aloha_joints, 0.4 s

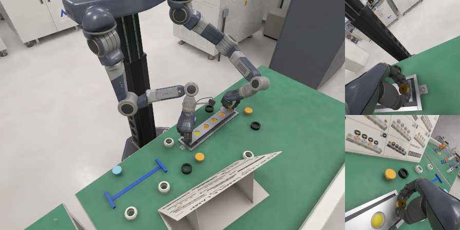R joints -12 19 -39 84 -26 -107 99, 423 -54 48, 1 0 -100, 57 -82 1, 17, tips 15 31 124, 24 62 125, 6 64 125, -10 43 56, -22 42 51. L joints 40 54 -79 57 76 -109 -143, 423 260 47, 0 -1 -100, 95 32 0, 18, tips 16 -30 124, 24 -62 125, 6 -63 125, -10 -43 56, -22 -41 51. Torso joints 659. Base. Camera 891 -544 906, -53 45 -72, 66 75 -3
[0.704, 0.945, -1.370, 0.993, 1.319, -1.908, -2.500, 0.19, 0.016, -0.030, 0.124, 0.024, -0.062, 0.125, 0.006, -0.063, 0.125, -0.010, -0.043, 0.056, -0.022, -0.041, 0.051, -0.214, 0.329, -0.687, 1.467, -0.446, -1.864, 1.729, 0.18, 0.015, 0.031, 0.124, 0.024, 0.062, 0.125, 0.006, 0.064, 0.125, -0.010, 0.043, 0.056, -0.022, 0.042, 0.051, 0.659, 0.000, 0.000, 0.000]

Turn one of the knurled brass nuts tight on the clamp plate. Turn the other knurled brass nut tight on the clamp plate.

[0.688, 0.975, -1.428, 0.990, 1.350, -1.903, -2.542, 0.14, 0.016, -0.029, 0.124, 0.025, -0.062, 0.125, 0.005, -0.063, 0.125, -0.010, -0.043, 0.056, -0.022, -0.041, 0.051, -0.242, 0.364, -0.662, 1.431, -0.411, -1.917, 1.794, 0.14, 0.015, 0.032, 0.124, 0.023, 0.062, 0.125, 0.006, 0.065, 0.125, -0.010, 0.043, 0.056, -0.021, 0.041, 0.051, 0.658, 0.000, 0.000, 0.000]
